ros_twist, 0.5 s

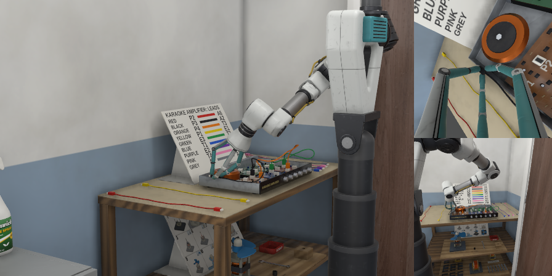R 568 -140 893, 59 1 -80, -80 -1 -59, 13, tips 0 -14 198, 12 5 199, -11 4 199. Base. Camera -606 1649 1345, 55 -82 -15, -83 -56 0

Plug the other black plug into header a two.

twist: {linear: {x: -0.003, y: 0.000, z: -0.012}, angular: {x: 0.01, y: -0.54, z: 0.00}}
gripper: {position: 0.000}
thumb: {thumb_x: 0.001, thumb_y: -0.002, thumb_z: 0.000}
index: {index_x: 0.005, index_y: 0.001, index_z: 0.000}
middle: {middle_x: -0.008, middle_y: 0.002, middle_z: 0.001}
cmd_vel: {linear: {x: 0.000, y: 0.000}, angular: {z: 0.000}}
